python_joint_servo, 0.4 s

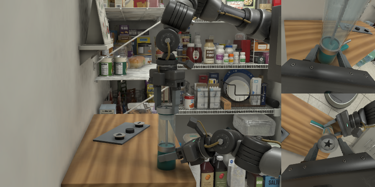R joints 108 -8 -113 76 -69 23 135, 538 30 194, 0 0 -100, -63 78 0, 64. L joints 4 10 -27 108 -17 -36 -164, 532 31 41, 74 -56 -37, -60 -80 0, 58. Torso joints 790. Camera 670 1042 415, -5 -98 -17, -100 5 0
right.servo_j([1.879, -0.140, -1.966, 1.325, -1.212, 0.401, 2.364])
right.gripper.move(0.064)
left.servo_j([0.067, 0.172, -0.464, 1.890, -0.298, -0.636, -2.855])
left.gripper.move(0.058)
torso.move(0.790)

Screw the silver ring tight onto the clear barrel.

right.servo_j([1.875, -0.146, -1.961, 1.316, -1.228, 0.397, 2.404])
right.gripper.move(0.078)
left.servo_j([0.054, 0.158, -0.465, 1.899, -0.257, -0.651, -2.884])
left.gripper.move(0.084)
